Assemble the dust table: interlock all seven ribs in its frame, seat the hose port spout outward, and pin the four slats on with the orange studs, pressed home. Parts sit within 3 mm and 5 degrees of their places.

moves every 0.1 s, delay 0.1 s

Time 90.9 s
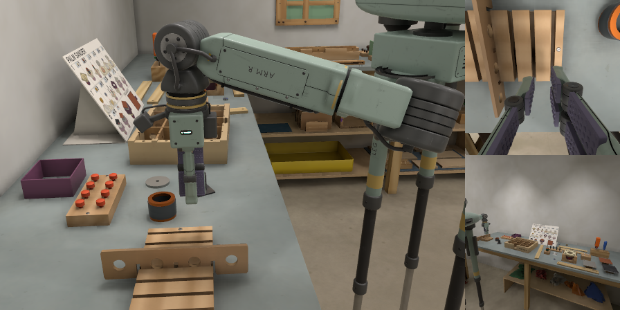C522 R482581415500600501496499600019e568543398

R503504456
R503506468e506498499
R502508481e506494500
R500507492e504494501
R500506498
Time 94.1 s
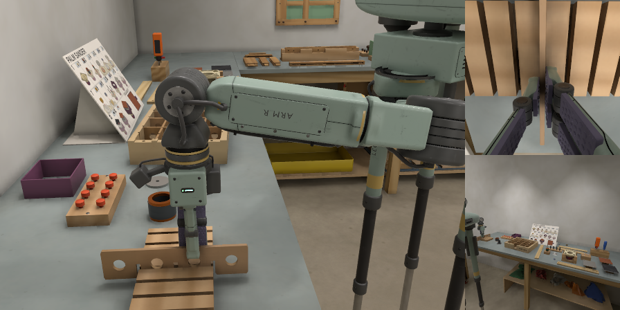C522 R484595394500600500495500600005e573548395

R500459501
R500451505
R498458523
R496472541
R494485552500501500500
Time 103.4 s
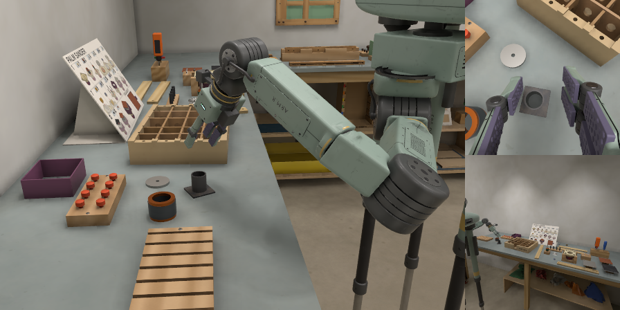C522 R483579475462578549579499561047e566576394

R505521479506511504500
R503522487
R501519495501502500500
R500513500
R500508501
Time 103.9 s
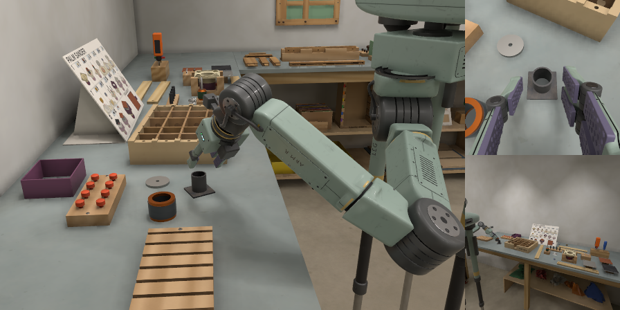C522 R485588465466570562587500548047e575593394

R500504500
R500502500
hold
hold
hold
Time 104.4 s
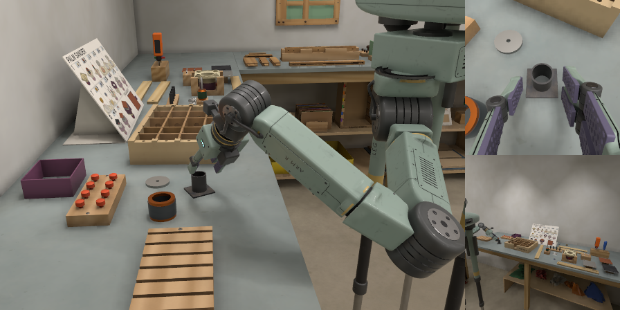C522 R485590465466571562587500548047e576594395

R497507505
R495515509
R493520512
R493519512
R495515510
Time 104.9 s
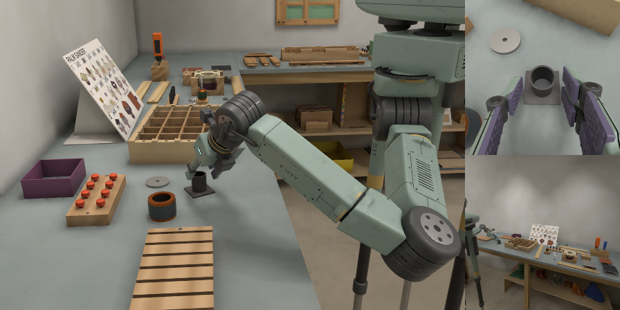C522 R482597469466571562588500548047e574597396

R497511507
R498506504
R498503503
R499502501
hold
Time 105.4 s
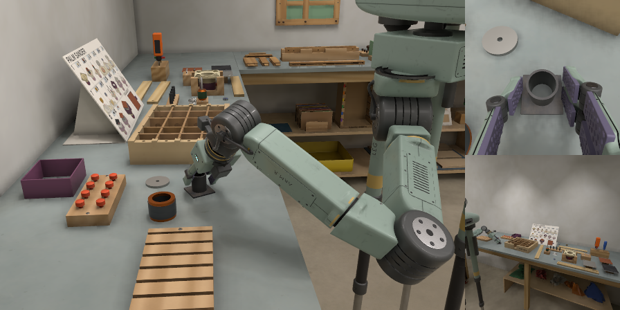C522 R481601472466571562588500548047e573599397

hold
R500500500500500500460
R500500500500500500460
R500500500500500500460
R500500500500500500460
hold
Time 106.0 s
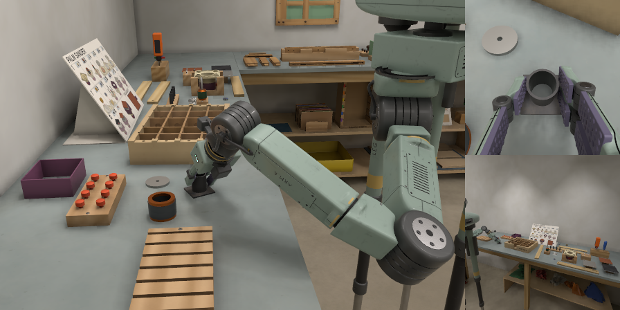C522 R481601472466571562587500548035e573599397

hold
hold
hold
hold
hold
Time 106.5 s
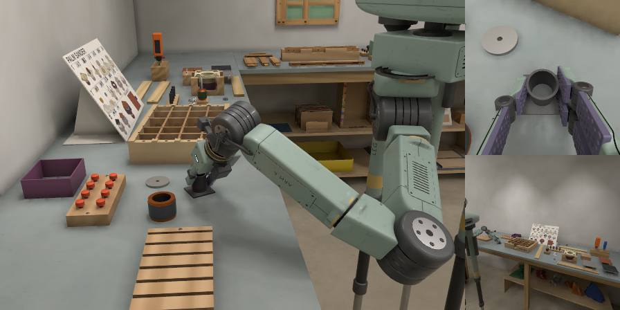C522 R481601472466571562587500548034e573599397

R500488500e495496500
R500475500
R500460500
R500451501499501500500
R499454508497505499500
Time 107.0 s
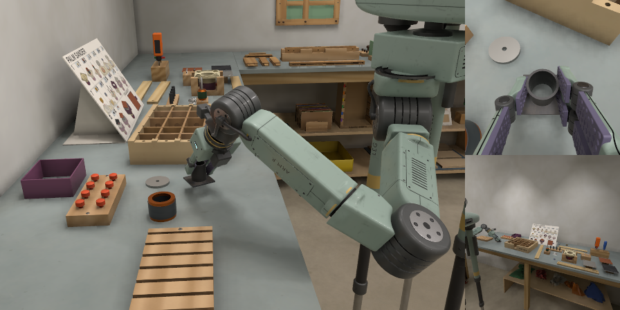C522 R481592472466571562587500548034e570594396

R499464517494511497500
R498480523491514496500
R498491525489515496500
R498499525489515497500
R498501525489516497500
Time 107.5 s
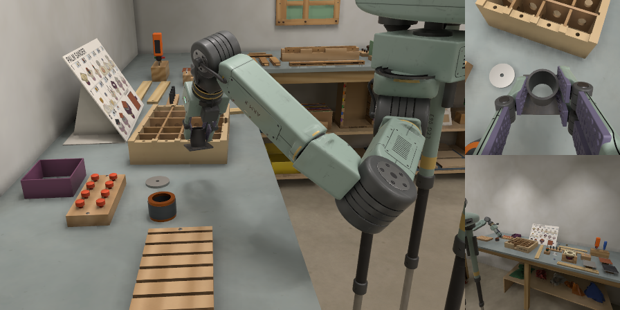C522 R480576481481580557595500531034e553574399

R498501524489515498500
R499501524488515499500
R499501524488515500500
R500501524488516500500
R500501524488516500500
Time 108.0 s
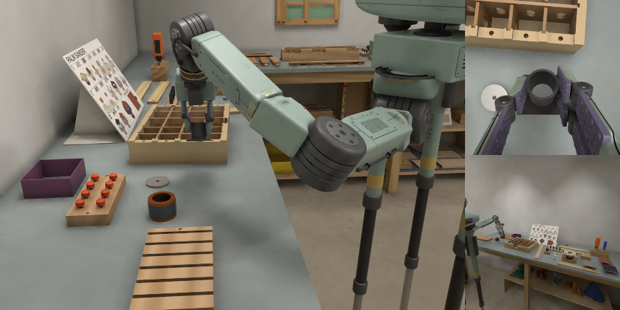C522 R479576493499591541600500503034e537562411

R500500523488516501500e479474527
R501500523489515502500e484469526
R501500523489515503500e486472526
R502501522489515504500
R502501522489516504500
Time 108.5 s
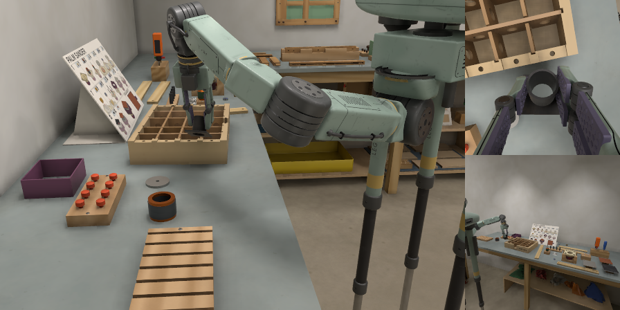C522 R480576506506598520597500474034e526548425

R503500522490516505500
R503500522490516506500
R504500521490515506500
R504500521490515506500
R505500521490515507500
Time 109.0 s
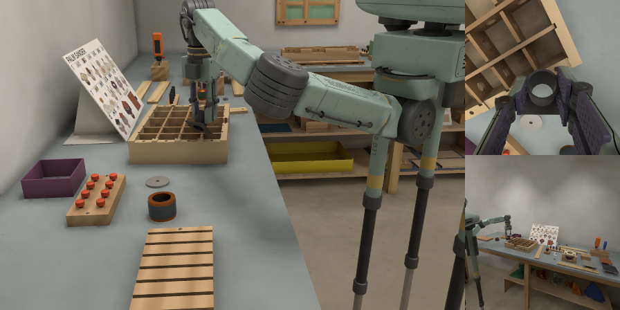C522 R481577518499600499585500447034e519540440

R506500521491516508500
R507500521492516508500
R507500520492515508500
R508500520493515509500
R510500520493516509500
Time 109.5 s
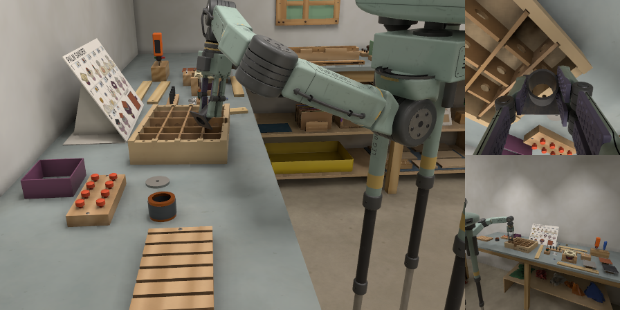C522 R484577529483597485566500425034e516534452

R511500520493516510500
R511500519494515510500e496499516
R512500519495515510500e496501514
R513500519496516510500e499497512
R515499518496516511500e501493511
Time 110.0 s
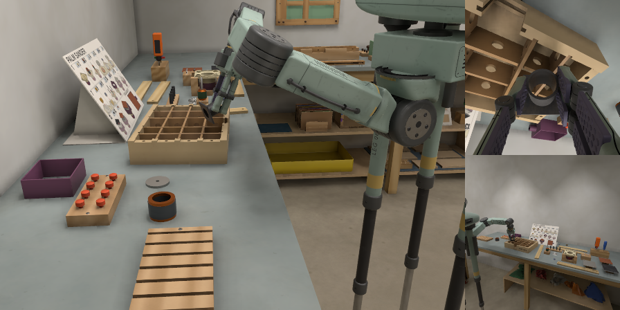C522 R490577539461590482542500409034e515532461

R516499517497515511500
R518501518497516511500
R518502517498516511500
R518502516499515510500
R517505514499513509500
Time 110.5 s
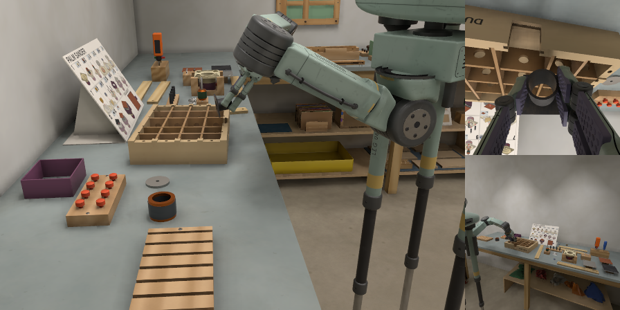C522 R499577549439578491514500401034e516527466

R512508511500510507500e498503508
R508510507500506505500e494510506
R503510503500503502500e494510504
R501508501
R500504500
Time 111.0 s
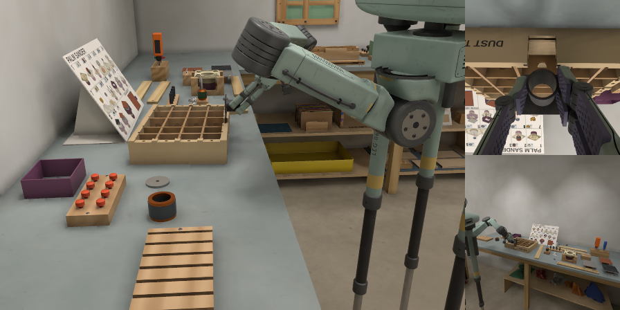C522 R504581554429571501498500400034e514529469

R500503500
hold
hold
hold
R500501500497500500500
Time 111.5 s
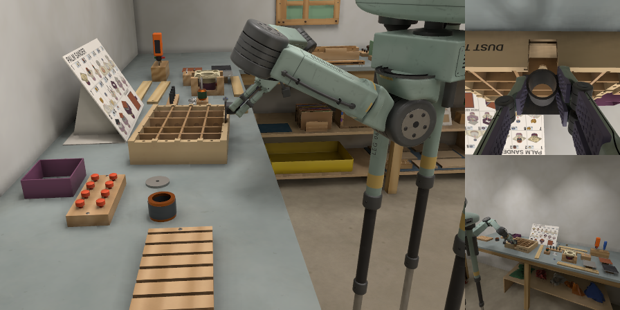C522 R504583554429571501498500400034e514530470

R500503501494499500500
R501505501494499500500
R500505501496500500500
R499504500
hold
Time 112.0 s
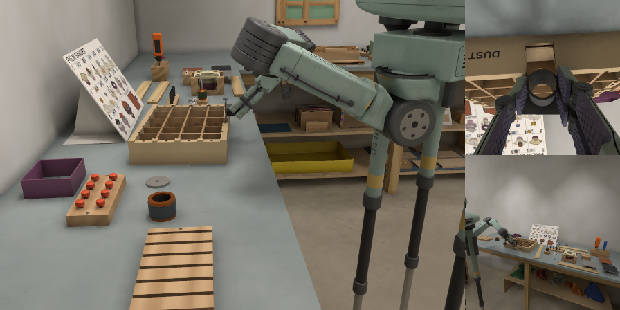C522 R504584554429571495499492400034e514529474

R499502500
R498502500
R498503501
R500503501
R501502501501500501500
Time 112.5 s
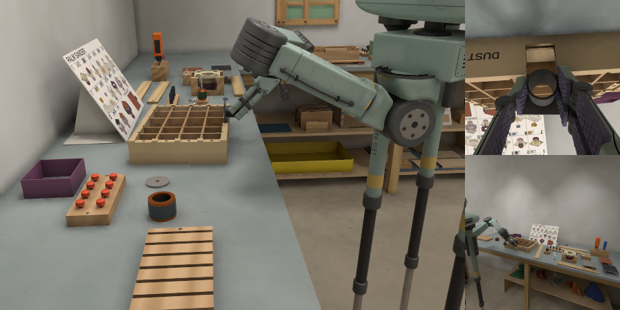C522 R504585555430571496499492400034e514529474

R501501500501500500500
R501501500
R502501500502500500500
R501502499504500500500
R500503498506500500500
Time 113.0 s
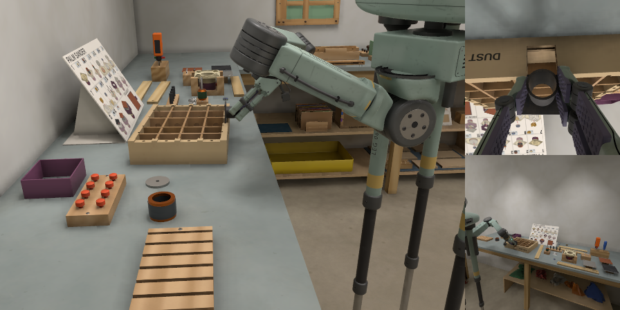C522 R504586554429570497499495400034e514529474

hold
R500501499
hold
hold
R500506500
R500513500
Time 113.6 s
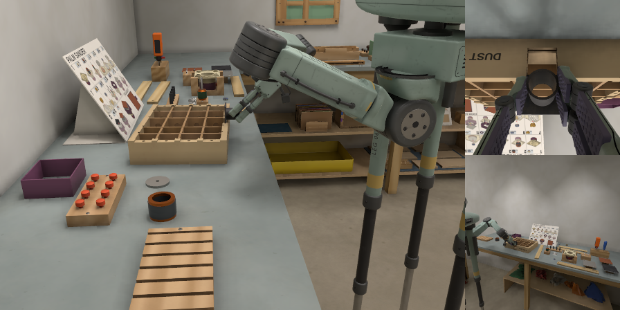C522 R504587554429571500499499400034e513531471

R500518500
R500519500
R500518500
R500516500
R500512500
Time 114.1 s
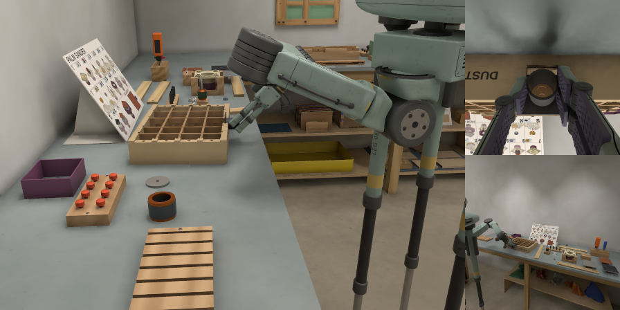C522 R504595554429570500499499400034e512534473

R500507500
R500503500
hold
R500501500500500499500
hold
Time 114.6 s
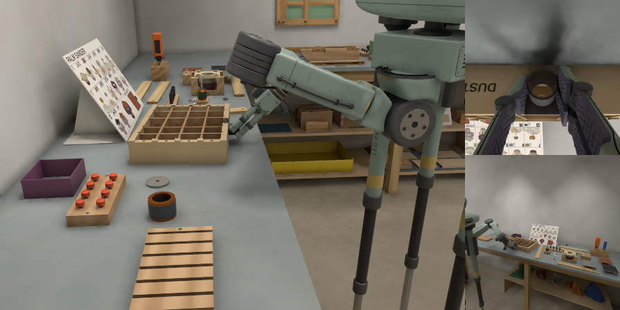C522 R504599554429570500499500400034e511535473

R500501500500500499511
hold
hold
hold
hold
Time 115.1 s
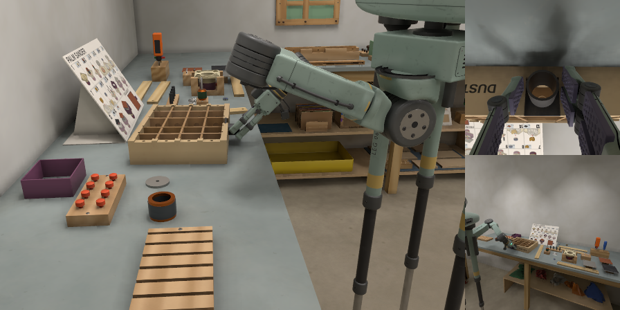C522 R504599554430571500499500400045e511535473

hold
R507493500e500500501
R513485500
R516472500
R515460500
R509456500
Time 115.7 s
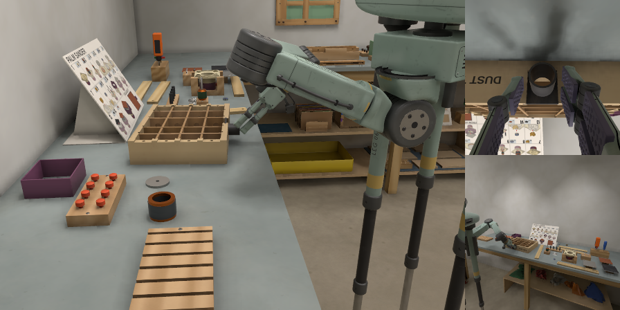C522 R508593554430571501499500400045e512533474

R503459500500500500508e508485495
R500469500e505491496
R499481500
R499491500
hold
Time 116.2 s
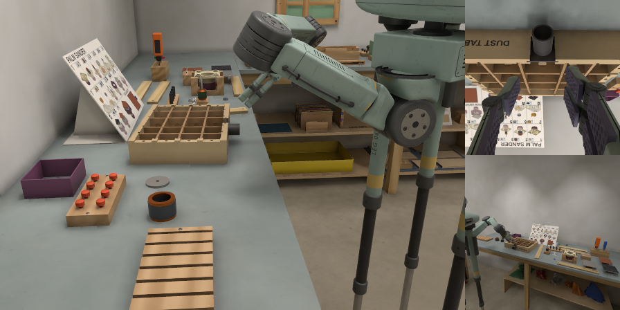C522 R511574554430571501499500400053e516526471

R500500500
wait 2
B500498499
B501495497
B501491495
B502488492
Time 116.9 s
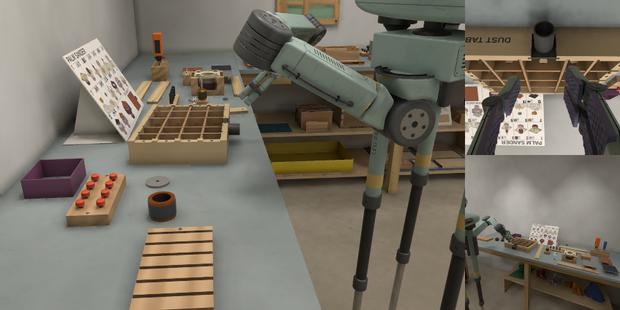C522 R510574555430571501498500400053e515526472

B502484490
B502481488
B502477486
B503474484
B503472483
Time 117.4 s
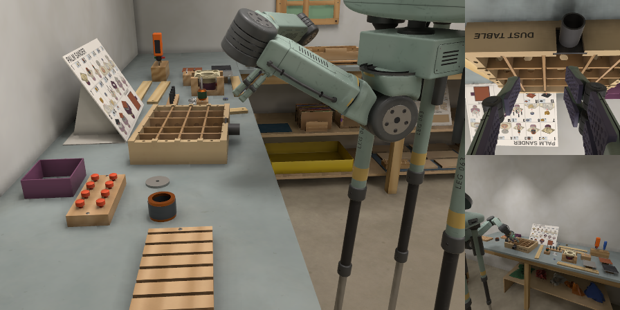C522 R507574567430571504494500400053e508526484

B504469481
B504466479
B504464478
B504462477
B504461476
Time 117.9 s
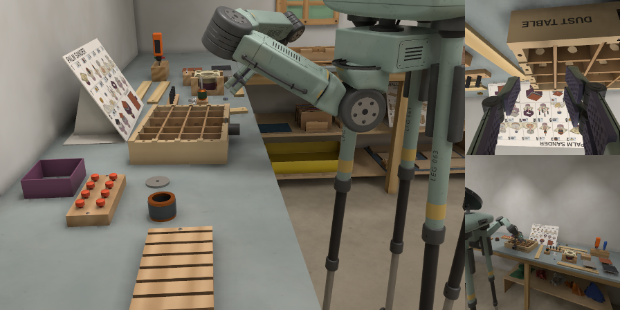C522 R500574590430571509487500401053e496526508

B504458474
B505456473
B505455472
B505455472
B504454472
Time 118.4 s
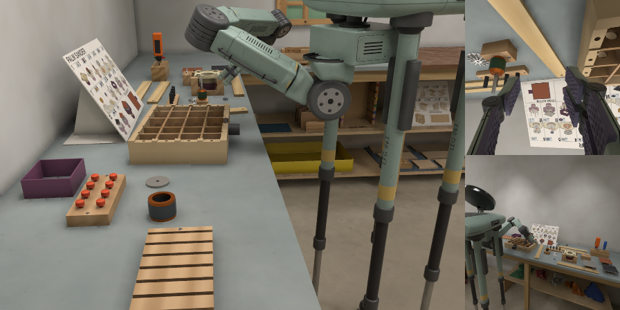C522 R495574621431571515478500403053e483526540

B504454472
B505455472
B505455472
B505455473
B504456474
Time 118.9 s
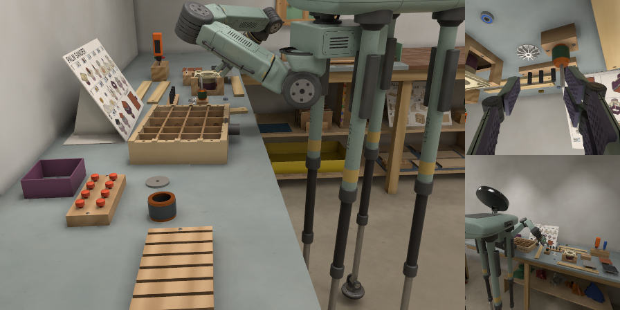C522 R493574656433571523468500405053e472526576

B504457474
B504459474
B505462476
B505463477
B504464478
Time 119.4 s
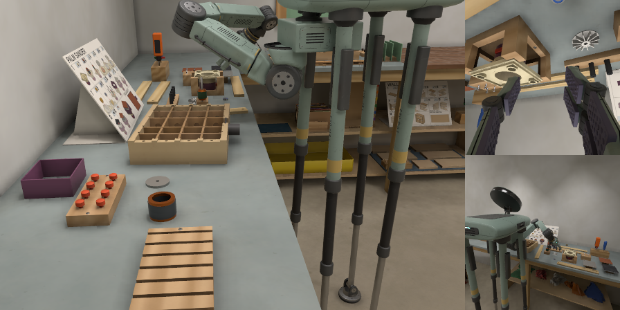C522 R494574687436571529459500409053e465526610

B503467480
B503469481
B503472483
B503476485
B503479487
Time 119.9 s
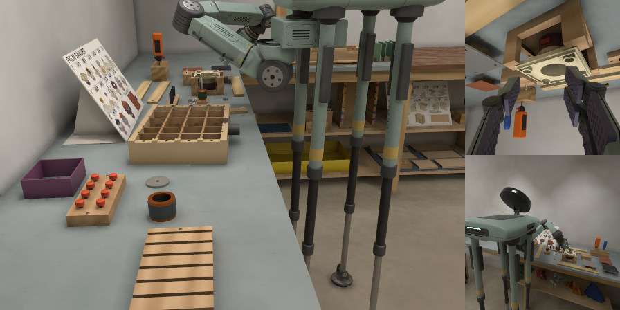C522 R496574712438571533452500412053e462526636

B502482489
B502486491
B501490493
B501493495
B500496498
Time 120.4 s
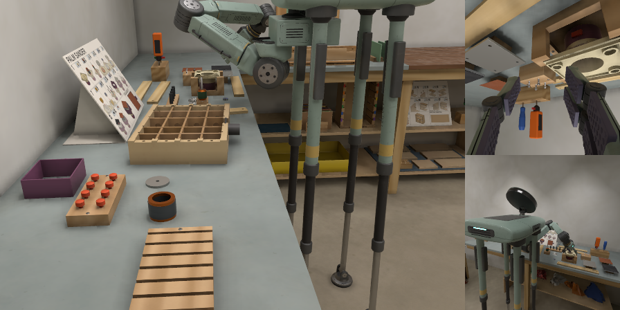C522 R498574724440571536449500414053e461526650

hold
hold
hold
hold
hold
R501501502499503498500
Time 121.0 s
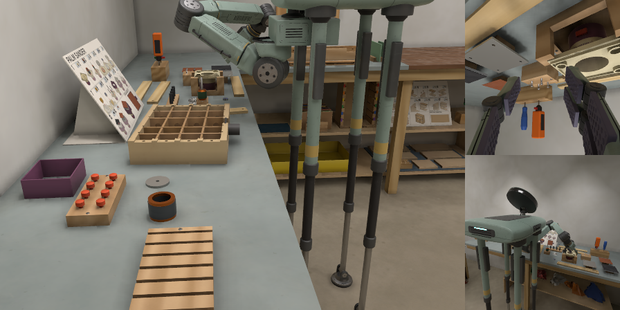C522 R499574725440571536448500414053e462526651

R501501504498506496500
R502502506496510494500
R503504508494513492500
R503504510492514491500
R503504509492514491500
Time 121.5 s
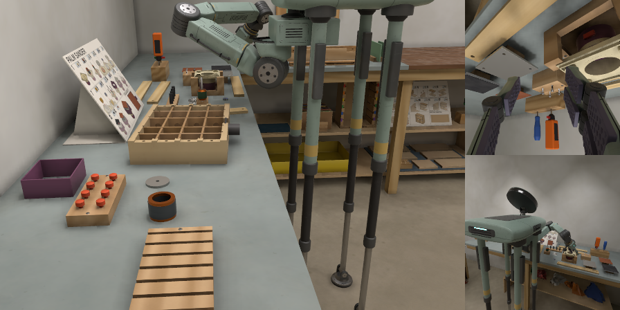C522 R500575728451578539437500422053e458530649

R503504509492515492500
R503504509492515492500
R503504509491514493500
R504504509491514493500
R504504509490515494500
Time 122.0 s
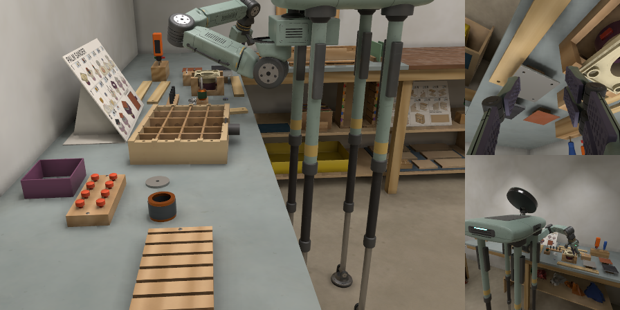C522 R501577733474590536419500441053e454539648

R503504508490515494500
R503504508490514495500
R503504508490514496500e504511517
R503503508489514496500
R503504509489514497500
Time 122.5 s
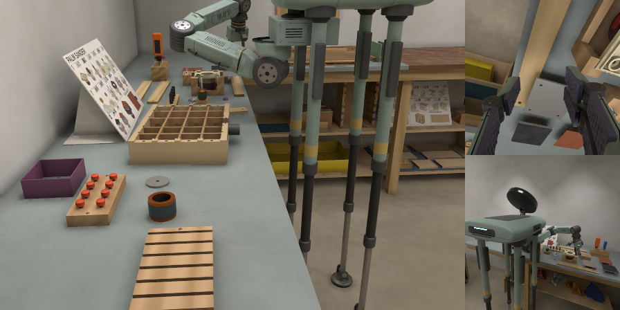C522 R503579737492597522406500465053e454545655

R502506509489515498500e510497517
R503510508489514498500e511492515
R502517506491512499500e508498513
R501524505493509499500
R500524503496505500500
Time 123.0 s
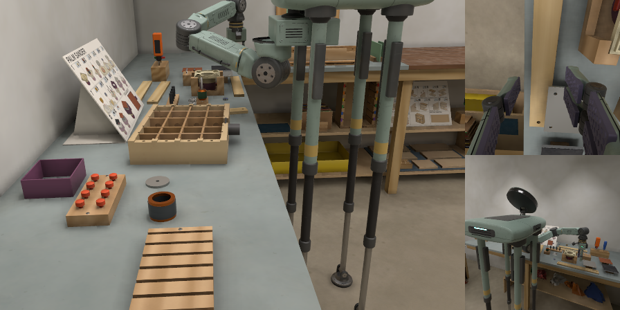C522 R505584741500600504400500490053e459545664

R500519501
R501512500
R500508500500500500500
R499504500
R500502500
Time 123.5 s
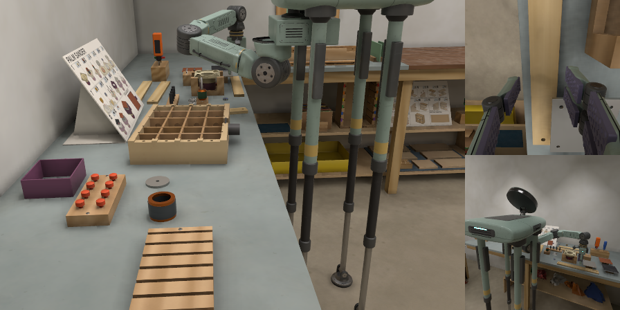C522 R505593742500600500400500495053e459549666

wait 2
R500500500
hold
R500501500
R499508500
R498517500
R498521500
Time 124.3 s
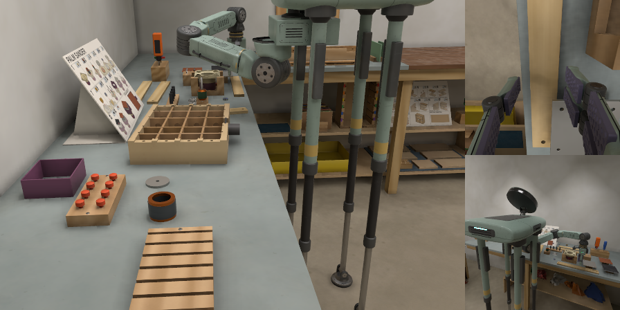C522 R505594742500600500400500495053e459550666

R498521500
R499517500
R500512500
R500508500
R500504500
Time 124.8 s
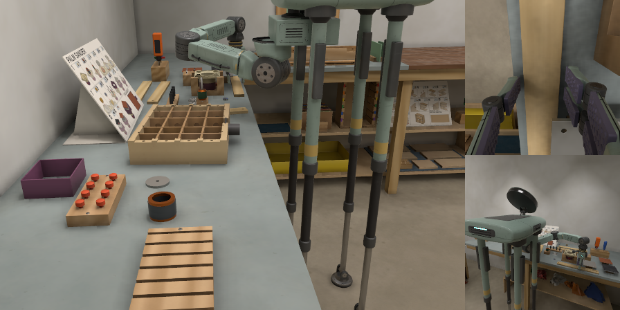C522 R504604742500600500400500495053e457555666

hold
hold
R501500500500500500460
R501500500500500500460
R500500500500500500460
R500500500500500500460
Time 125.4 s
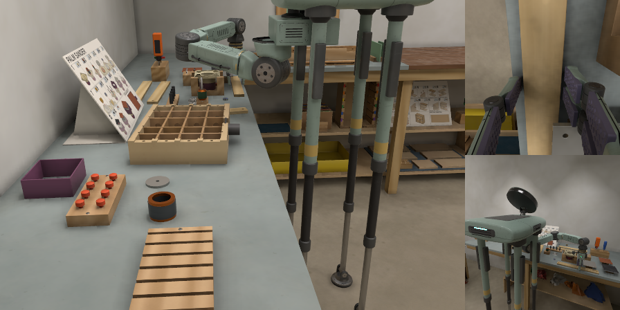C522 R504605742500600500400500495048e457555666

R500500500500500500490
R500500500500500500490
R500500500500500500490
hold
hold
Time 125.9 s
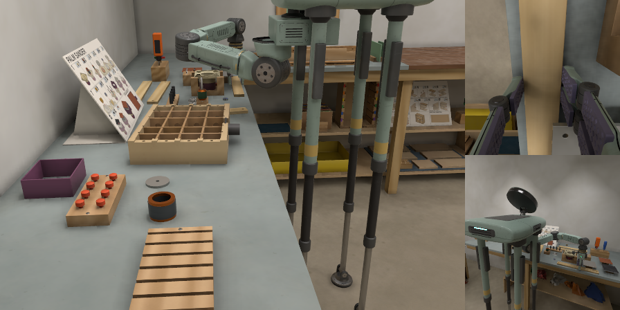C522 R504605742500600500400500495043e457555666

hold
R511499501
R522494501
R527479501
R524463501
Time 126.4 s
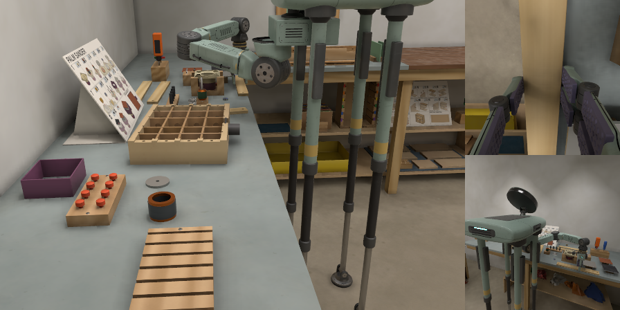C522 R510603742500600500400500495043e459554668

R514451501
R504446499500499499500
R494444493500496499500
R488448486500493500500
R480458477500488500500
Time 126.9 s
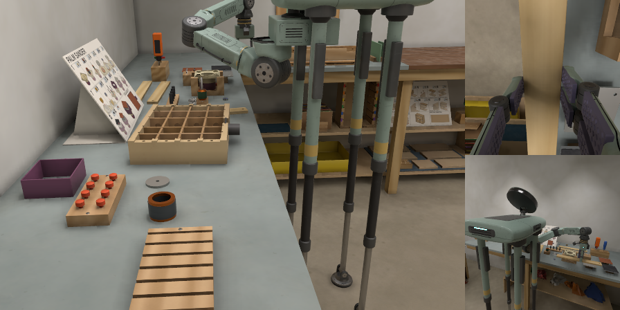C522 R513577741501600500400501491043e464542670

R474471469500483500500
R470485464499481500500
R469494462499481500500
R470499463499481500500
R470501463499480500500
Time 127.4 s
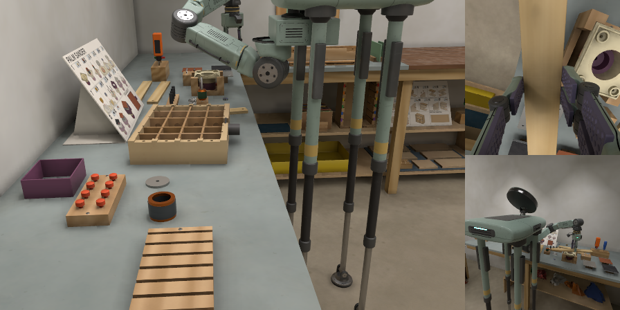C522 R499566723500600501408501461043e457535652

R470501463499480500500
R471501463499481500500
R472500462499481500500
R472500461499480500500
R473500461500480500500
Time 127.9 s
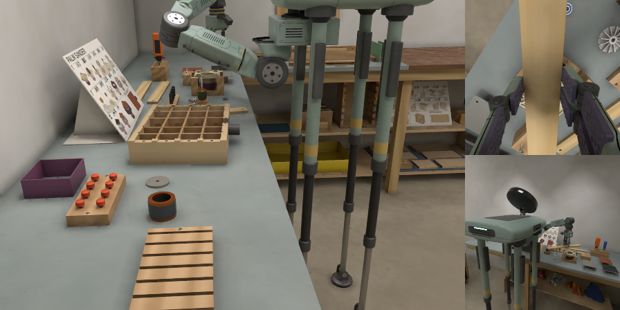C522 R484566703500600500428500431043e450535627

R475500461500480500500
R476499461499480500500
R477499461499481500500
R477500459499480500500e514494450
R478500459499480500500e521487448
